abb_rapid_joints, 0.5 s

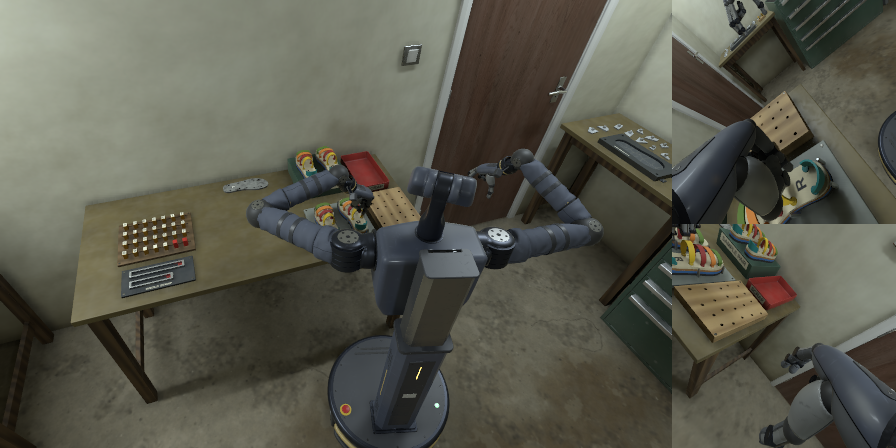R joints 84 83 -64 116 99 -72 -1, 460 -331 170, 1 0 -100, 82 57 0, 82, tips 15 -2 124, 24 95 125, 6 95 125, -10 41 66, -21 39 59. L joints 82 59 -77 123 97 -61 -11, 426 125 84, 0 0 -100, -29 96 0, 0, tips 21 -44 80, 17 -51 125, 6 -43 74, -10 -40 66, -22 -39 60. Torso joints 593. Base. Camera -714 338 1143, 71 -7 -70, -6 -100 4
T_ROB_R: MoveAbsJ [84.0,82.9,-63.6,115.7,98.9,-71.5,-1.1], vmax, fine, tool0;
T_ROB_R: g_MoveTo 82.2;
T_ROB_R: Set_thumb [14.8,-1.9,124.2];
T_ROB_R: Set_index [23.6,95.3,125.4];
T_ROB_R: Set_middle [6.2,95.3,125.3];
T_ROB_R: Set_ring [-10.2,40.5,65.7];
T_ROB_R: Set_little [-21.1,39.0,59.3];
T_ROB_L: MoveAbsJ [82.0,58.7,-76.8,122.8,96.7,-61.1,-11.0], vmax, fine, tool0;
T_ROB_L: g_MoveTo 0.0;
T_ROB_L: Set_thumb [21.0,-44.1,80.2];
T_ROB_L: Set_index [16.8,-50.6,125.4];
T_ROB_L: Set_middle [6.3,-43.5,74.3];
T_ROB_L: Set_ring [-9.8,-40.2,65.9];
T_ROB_L: Set_little [-22.2,-38.9,59.6];
Set_torso [593.4];
Set_base [0.0,0.0,0.0];

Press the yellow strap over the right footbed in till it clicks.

T_ROB_R: MoveAbsJ [83.8,82.9,-63.7,115.8,98.7,-71.3,-1.1], vmax, fine, tool0;
T_ROB_R: g_MoveTo 81.7;
T_ROB_R: Set_thumb [14.9,-1.9,124.2];
T_ROB_R: Set_index [23.5,94.9,125.3];
T_ROB_R: Set_middle [6.1,95.8,125.2];
T_ROB_R: Set_ring [-10.2,40.4,65.8];
T_ROB_R: Set_little [-21.3,39.3,59.0];
T_ROB_L: MoveAbsJ [82.1,56.3,-77.6,113.7,99.6,-61.6,-18.6], vmax, fine, tool0;
T_ROB_L: Set_thumb [20.9,-44.2,79.9];
T_ROB_L: Set_index [17.4,-48.3,124.8];
T_ROB_L: Set_middle [6.5,-44.0,74.6];
T_ROB_L: Set_ring [-9.8,-40.2,65.8];
T_ROB_L: Set_little [-22.3,-38.4,59.7];
Set_torso [594.4];
Set_base [-0.1,0.0,0.0];
